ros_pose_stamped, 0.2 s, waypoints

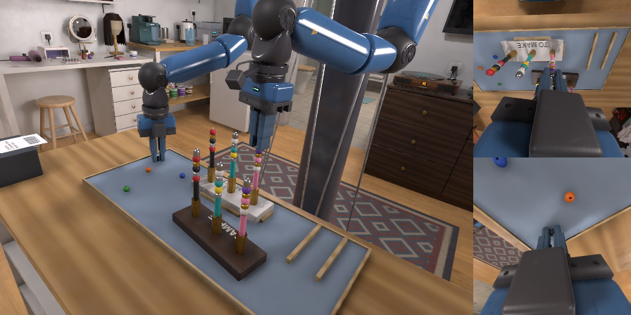R 455 -269 22, 0 0 -100, 90 -44 0, 11. L 449 65 180, 0 0 -100, 21 98 0, 11. Base. Camera 892 354 404, -71 -55 -45, -64 77 7
right_pose: {position: {x: 0.4551, y: -0.2693, z: 0.0225}, orientation: {x: 0.848, y: 0.530, z: 0.000, w: 0.001}}
right_gripper: {position: 0.0111}
left_pose: {position: {x: 0.4493, y: 0.0651, z: 0.1795}, orientation: {x: 0.105, y: 0.994, z: 0.000, w: 0.000}}
left_gripper: {position: 0.0112}
base: {forward: 0.0000, left: 0.0000, turn_left: 0.000}

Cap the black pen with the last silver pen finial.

right_pose: {position: {x: 0.4552, y: -0.2692, z: 0.0224}, orientation: {x: 0.848, y: 0.530, z: 0.000, w: 0.001}}
right_gripper: {position: 0.0082}
left_pose: {position: {x: 0.4493, y: 0.0653, z: 0.1783}, orientation: {x: 0.109, y: 0.994, z: 0.000, w: 0.000}}
left_gripper: {position: 0.0262}
base: {forward: 0.0000, left: 0.0001, turn_left: 0.000}
